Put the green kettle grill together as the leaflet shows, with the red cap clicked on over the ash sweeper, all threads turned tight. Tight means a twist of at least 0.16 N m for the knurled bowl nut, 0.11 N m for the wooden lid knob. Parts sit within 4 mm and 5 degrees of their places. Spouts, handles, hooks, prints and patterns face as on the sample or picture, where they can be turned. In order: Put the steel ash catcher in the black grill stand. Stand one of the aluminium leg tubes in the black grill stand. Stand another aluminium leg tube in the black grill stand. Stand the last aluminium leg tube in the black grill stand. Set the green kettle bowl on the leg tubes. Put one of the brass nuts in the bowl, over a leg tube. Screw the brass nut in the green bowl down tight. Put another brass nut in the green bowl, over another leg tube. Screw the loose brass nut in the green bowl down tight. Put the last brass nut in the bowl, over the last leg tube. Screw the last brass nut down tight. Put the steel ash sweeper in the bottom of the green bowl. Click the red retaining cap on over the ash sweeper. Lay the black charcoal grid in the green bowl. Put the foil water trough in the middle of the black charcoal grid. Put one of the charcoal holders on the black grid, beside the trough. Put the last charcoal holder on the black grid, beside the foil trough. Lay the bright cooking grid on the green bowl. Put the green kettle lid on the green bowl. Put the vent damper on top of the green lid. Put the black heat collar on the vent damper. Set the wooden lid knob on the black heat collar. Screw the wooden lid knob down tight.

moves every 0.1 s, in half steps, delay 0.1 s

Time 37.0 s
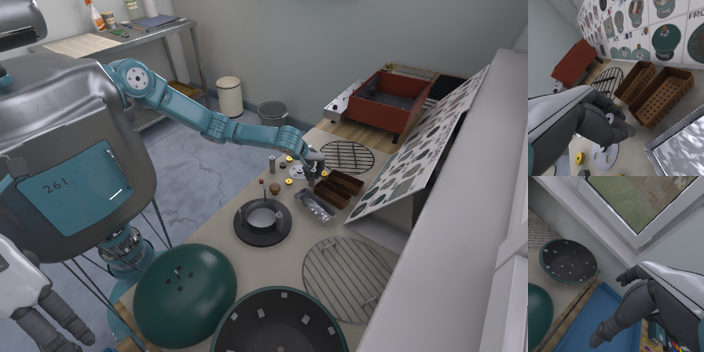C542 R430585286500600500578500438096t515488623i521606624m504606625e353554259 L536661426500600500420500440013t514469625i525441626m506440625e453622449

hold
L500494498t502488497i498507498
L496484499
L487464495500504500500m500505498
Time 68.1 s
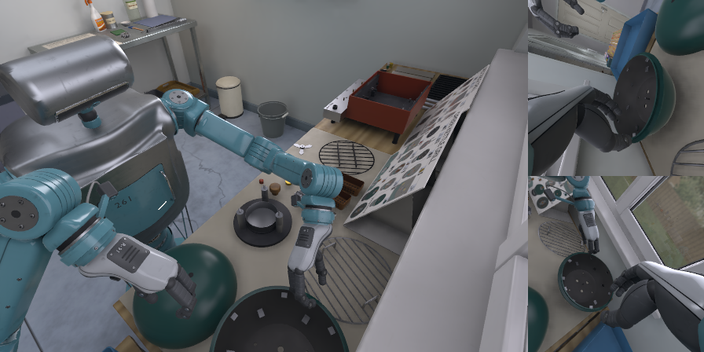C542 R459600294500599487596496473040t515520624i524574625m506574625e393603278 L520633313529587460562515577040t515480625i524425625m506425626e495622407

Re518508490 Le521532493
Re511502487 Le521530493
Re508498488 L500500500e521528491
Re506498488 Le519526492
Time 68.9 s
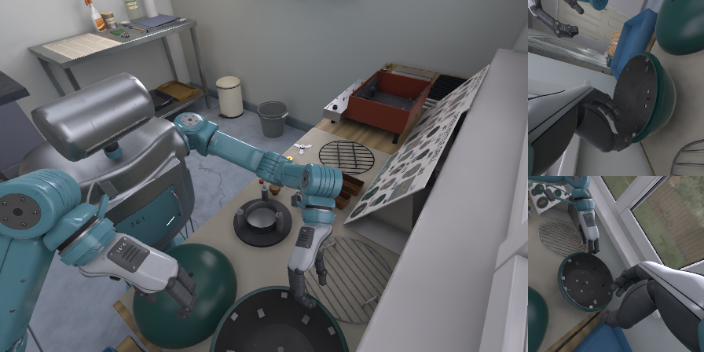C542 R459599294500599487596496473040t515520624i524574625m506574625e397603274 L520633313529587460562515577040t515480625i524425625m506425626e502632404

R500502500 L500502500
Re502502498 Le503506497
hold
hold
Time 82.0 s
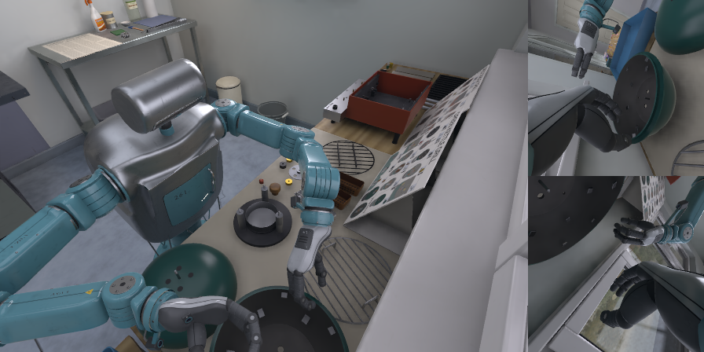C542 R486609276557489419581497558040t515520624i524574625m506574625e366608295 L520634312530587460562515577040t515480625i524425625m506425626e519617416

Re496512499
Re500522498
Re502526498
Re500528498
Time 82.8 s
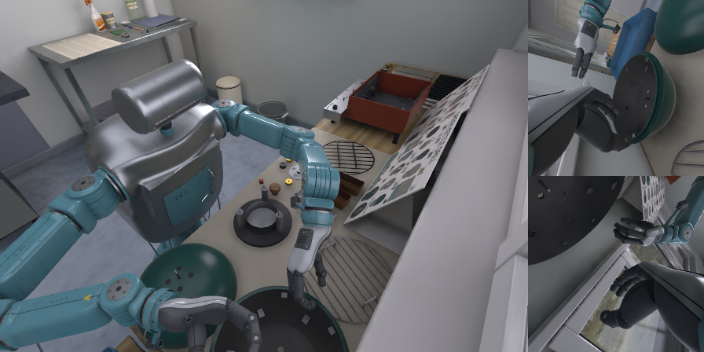C542 R485609276558489419581497558040t515520624i524574625m506574625e366616294 L520634312530587460562514577040t515480625i524425625m506425626e519617416

Re500526500
hold
hold
hold
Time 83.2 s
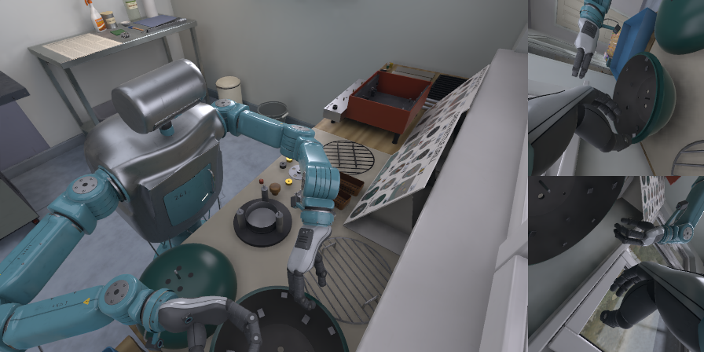C542 R485609276558488419581497558040t515520624i524574625m506574625e367621294 L520634312530587460562514577040t515480625i524425625m506425626e520616416

hold
hold
R499506496505498503500
R496512493512496508500
R493520485526492515500
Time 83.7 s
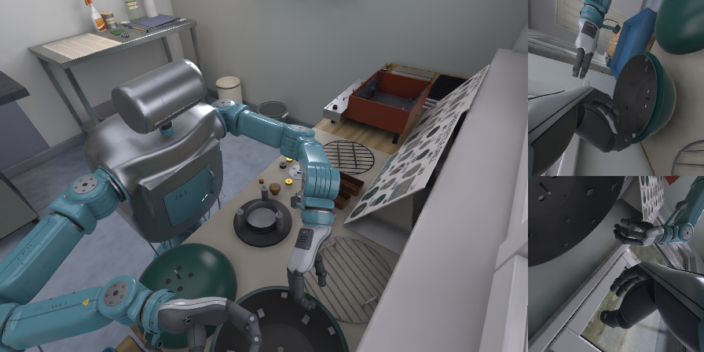C542 R485610275558491419581497559040t515520624i524574625m506574625e367621295 L520634312530587460562514577040t515480625i524425625m506425626e520616416

R491526479536490523500
R492524481536488523500
R492520483531490520500
R493518485529490520500
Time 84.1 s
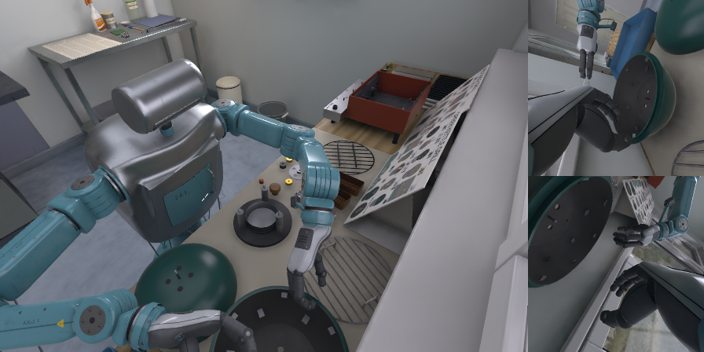C542 R484617271564520426577494564040t515520624i524574625m506574625e364613295 L520634312530587460562515577040t515480625i524425625m506425626e520616416

R494518485529490520500
R494516485529490520500
R495518487530490522500
R497520486532486525500
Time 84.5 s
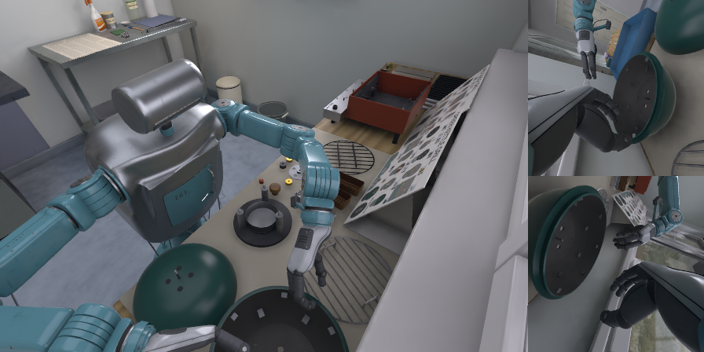C542 R482621268564544437573491568040t515520624i524574625m506574625e365608295 L520634312530587460562514577040t515480625i524425625m506425626e520616416

R496526482538484530500
R496528480540482532500
R496528480538482532500
R498528480534484531500
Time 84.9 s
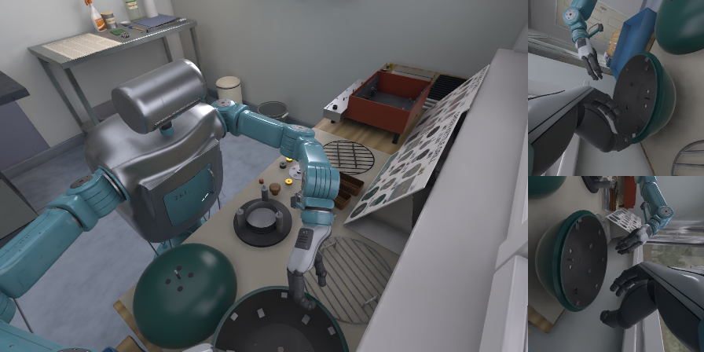C542 R481628265557572460567488574040t515520624i524574625m506574625e376607293 L520634312530587460562514577040t515480625i524425625m506425626e520616416

R498528482529486528500
R496524484523490521500
R496518491516494515500
R497510495508496508500
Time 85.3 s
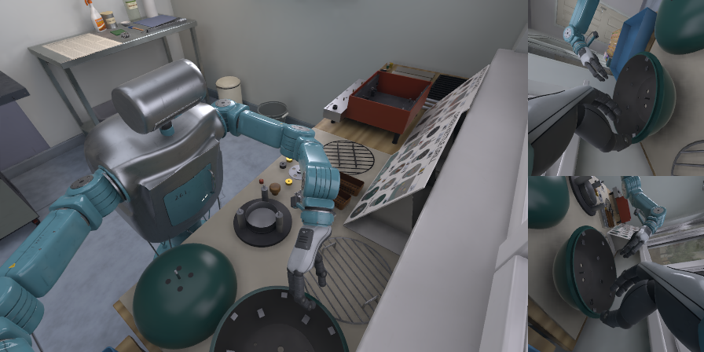C542 R480633263547585478563485577040t515520624i524574625m506574625e388607293 L520634312530587460562514577040t515480625i524425625m506425626e520616416

R500504498
hold
hold
hold
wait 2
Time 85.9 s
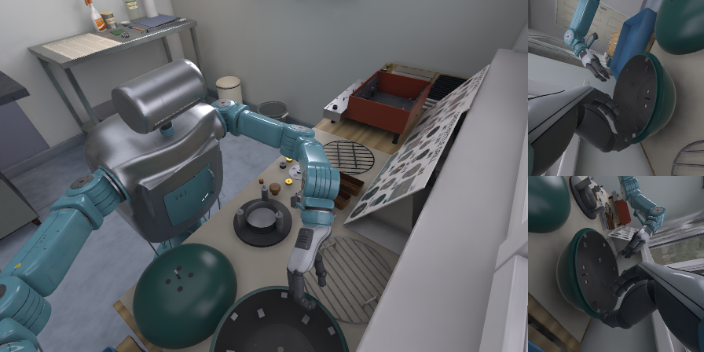C542 R480634263546586480562485577040t515520624i524574625m506574625e390607293 L520634312530587460562514577040t515480625i524425625m506425626e520616416

R500500498
hold
R500502498
hold
hold
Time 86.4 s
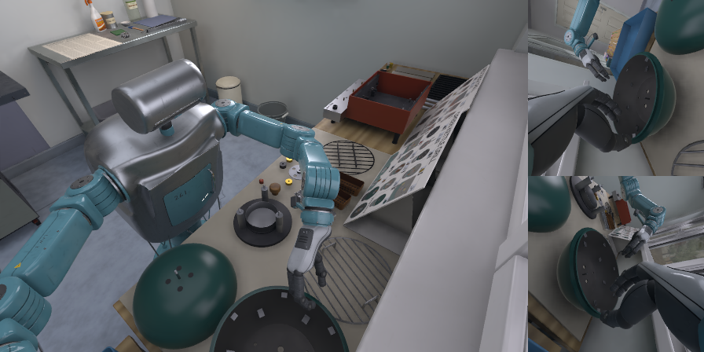C542 R480634263546586480562485577040t515520624i524574625m506574625e390607293 L520634312530587460562514577040t515480625i524425625m506425626e520616416

hold
R500508500500500502500 L500508502
R502520500 L500520502
R502538500500498502500 L500538502498500502500
R502552500 L500550502498498502500
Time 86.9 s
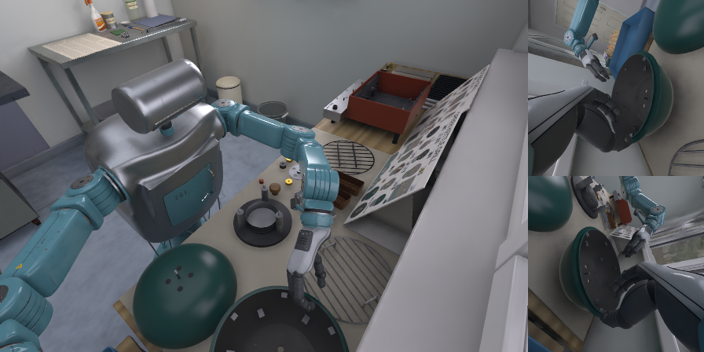C542 R480637263546587480562485577040t515520624i524574625m506574625e390608293 L520636312529587460562515577040t515480625i524425625m506425626e520617416

R502556500 L500558502
R502554500 L500556502
R500546500 L500546502
R500536500 L500536500
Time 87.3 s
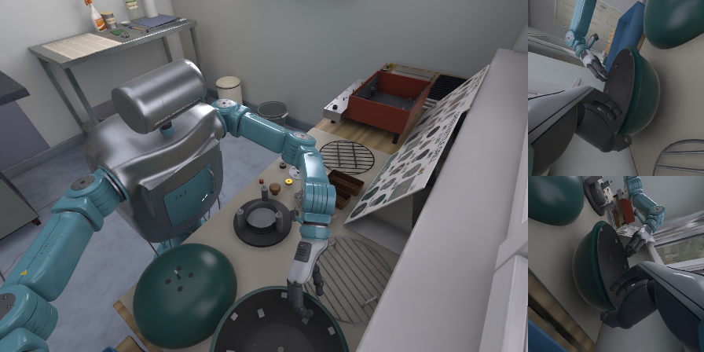C542 R480649262545587480562485577040t515520624i524574625m506574625e389614292 L520649313529587460561516577040t515480625i524425625m506425626e521626419

R500522500 L500524500
R500512500 L500512500
L500504500
hold
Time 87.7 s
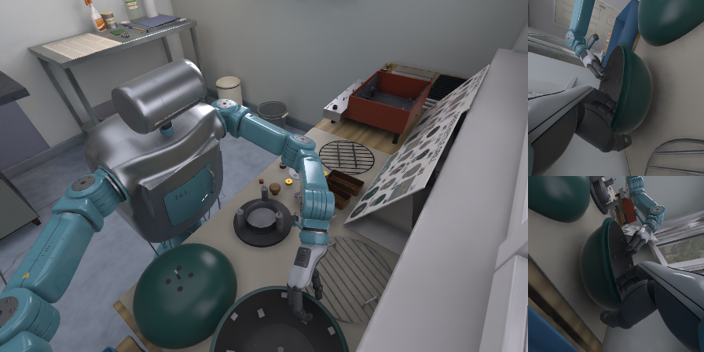C542 R480652263545587480562485577040t515520624i524574625m506574625e389615292 L520652313529587459561516577040t515480625i524425625m506425626e521628419

Rt500503500i500498500m500498500 Lt500496500i500502500m500503500
Rt500505500i500496500m500496500 Lt500494500i500505500m500505500
Ri500496500m500496500 Lt500494500m500505500
Rt500504500i500496500m500496500 Lt500495500i500505500m500505500
Rt500504500i500496500m500496500 Lt500495500i500504500m500505500
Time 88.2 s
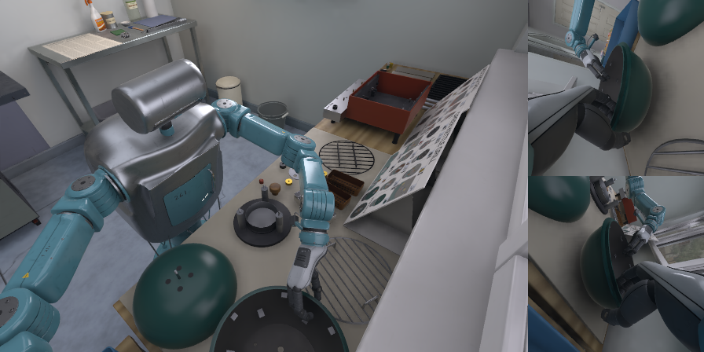C542 R480652263545587480562485577032t515524624i524570625m506570625e389615292 L520652313529587460561516577030t515475625i524430625m506430626e521628419

Ri500496500m500496500 Lt500495500i500504500m500505500
Rt500504500i500496500m500496500 Lt500495500i500505500m500506500
Rt500504500i500496500m500496500 Lt500495500i500505500m500506500
Rt500504500i500496500m500496500 Lt500495500i500505500m500506500
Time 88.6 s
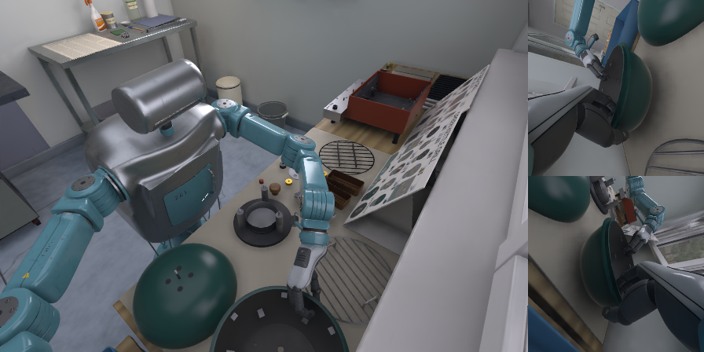C542 R480652263545587480562485577023t516528624i524566625m506566625e389615292 L520652313529587460561516577018t515469625i524435625m506437626e521628419

Rt499504500i500496500m500496500 Lt500495500i500505500m500506500
Rt499504500i500496500m500496500 Lt500495500i500505500m500506500
Rt500504500i500496500m500496500 Lt500495500i500505500m500506500
Rt500504500i500496500m500496500 Lt500495500i500505500m500506500
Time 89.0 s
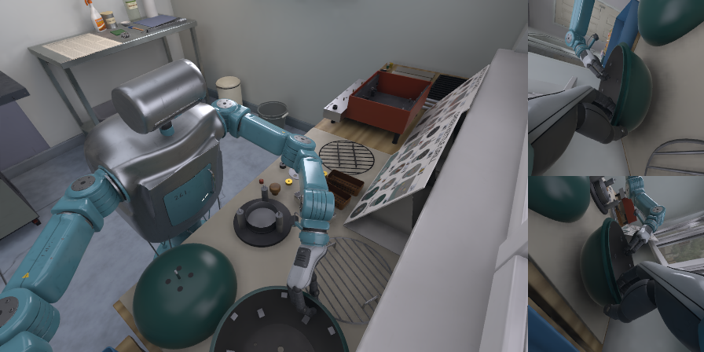C542 R480652263545587480562485577013t515533624i524561625m506561625e389615292 L520652313529587460561516577006t515463625i524441625m506444626e521628419

Rt500504500i500495500m500496500 Lt500498500i500505500m500500499
Rt500504500i500495500m500495500 Lt500499499i500505500
Rt500504500i500495500m500501500 Lt500495499i499502500m500504498
Rt500504500i500501500 Lt501486496i498505498m500509497
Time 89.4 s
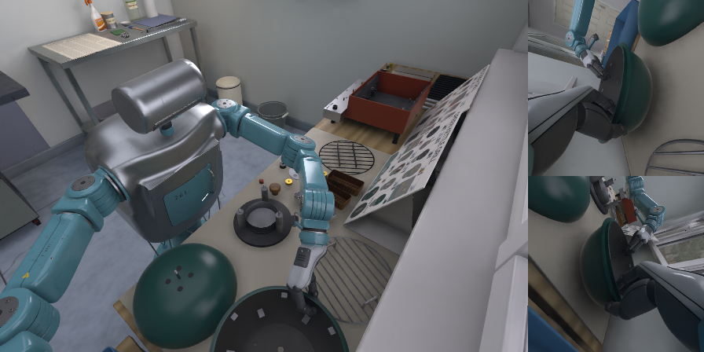C542 R480652263545587480561485577004t515537624i524556626m506557626e389615292 L520652313529587459561516577003t515463625i525445626m506443626e521628419

Rt500503499i500497499m500497499 Lt502478492i497509496m499513495
Rt501512495i498492497m500491497 Lt502475490i497511495m499514494
Rt502520491i497487495m499487495
Rt502523489i497486494m499487493 Lt502476490m499513493
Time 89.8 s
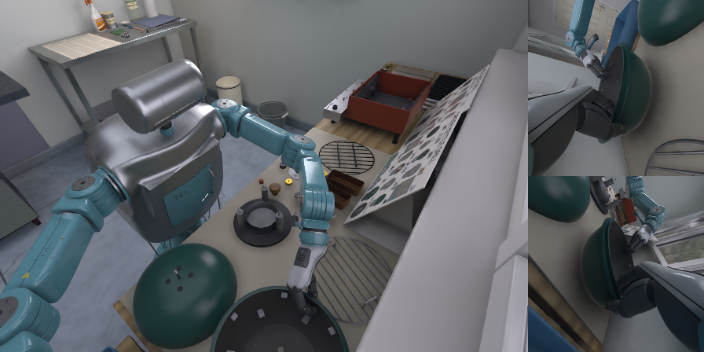C542 R480652263545587480562485577001t516540624i524555625m506556625e389616292 L520652313529587459561516577000t516460625i523446625m507445626e521628419

Rt502522490m499488494
hold
R500498500500500502500
hold
hold
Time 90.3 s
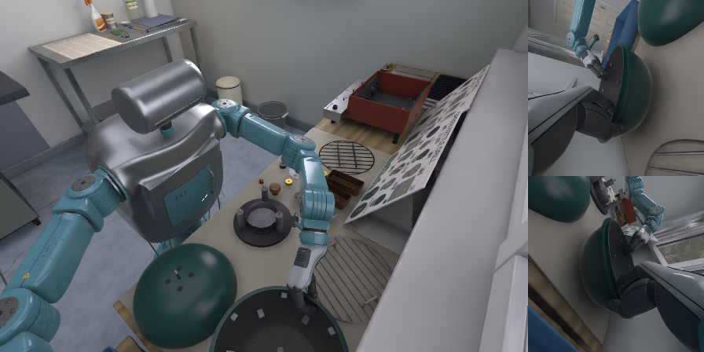C542 R480652263546587481561485578000t516541623i524554625m506556625e389616292 L520652313529587459562516577000t516460625i523446625m509446626e521628419

R500492502 L501492504
R499482506e492484502 L504482507502500500500
R501462522498504500500 L508464519502502500500t502476489m496514492
R503448542498506500500 L512448536500506500500t502474488i498512495m496515492e520472526
